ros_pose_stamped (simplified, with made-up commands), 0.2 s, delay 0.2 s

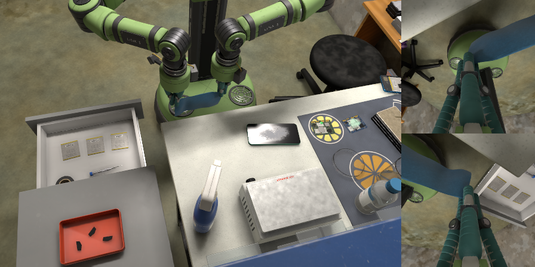R 448 -264 282, 0 -2 -100, 89 -46 1, 4. L 441 -112 282, 0 2 -100, 5 -100 -2, 4. Camera 1010 -369 1051, -48 17 -86, 25 97 5
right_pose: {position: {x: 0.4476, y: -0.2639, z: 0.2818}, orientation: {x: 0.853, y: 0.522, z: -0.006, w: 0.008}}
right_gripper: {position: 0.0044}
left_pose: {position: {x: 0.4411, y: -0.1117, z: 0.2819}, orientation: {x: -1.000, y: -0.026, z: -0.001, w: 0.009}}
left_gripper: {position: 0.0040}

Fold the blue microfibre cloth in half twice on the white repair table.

right_pose: {position: {x: 0.5164, y: -0.2572, z: 0.2765}, orientation: {x: 0.814, y: 0.581, z: -0.007, w: 0.007}}
right_gripper: {position: 0.0060}
left_pose: {position: {x: 0.4885, y: -0.1097, z: 0.2769}, orientation: {x: -0.995, y: -0.095, z: -0.003, w: 0.007}}
left_gripper: {position: 0.0002}
